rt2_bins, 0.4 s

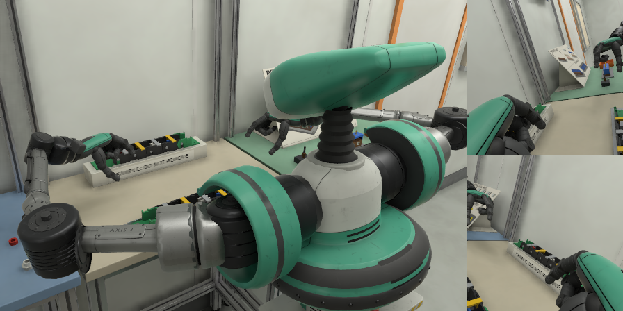R 486 -192 1029, 13 59 -80, 75 47 47, 49, tips 15 3 124, 15 90 126, 7 44 74, -10 40 66, -21 39 59. L 563 207 1033, -10 -60 -80, -48 73 -48, 47, tips 15 -4 124, 15 -89 125, 6 -44 74, -10 -40 66, -22 -39 60. Base. Camera -386 555 1562, 72 -53 -45, -58 -81 4

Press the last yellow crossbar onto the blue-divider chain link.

1 128 128 128 128 128 128 126 128 128 128 128 128 128 128 128 128 128 128 128 128 128 128 128 128 128 128 128 128 131 128 128 128 128 128 128 128 128 128 128 128 128 128 128 128 128 128 128
